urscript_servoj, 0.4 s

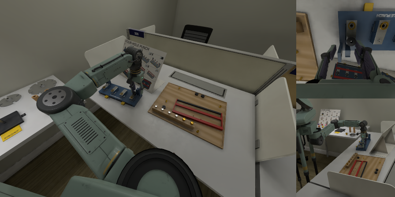R joints -71 98 85 98 -99 -94 -14, 706 191 73, -1 0 -100, 23 97 0, 54. Torso joints 565. Base. Head 12 48. Camera 234 16 543, 65 14 -74, 21 -98 0
servoj([-1.2457, 1.7184, 1.4817, 1.7149, -1.7306, -1.6439, -0.2458])
rq_move(140)
set_torso([0.565])
set_base([0.000, 0.000, 0.0000])
set_head([0.2079, 0.8380])

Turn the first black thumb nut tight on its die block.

servoj([-1.3649, 1.7305, 1.4718, 1.8507, -1.7490, -1.6246, -0.2629])
set_base([0.000, 0.000, 0.0004])
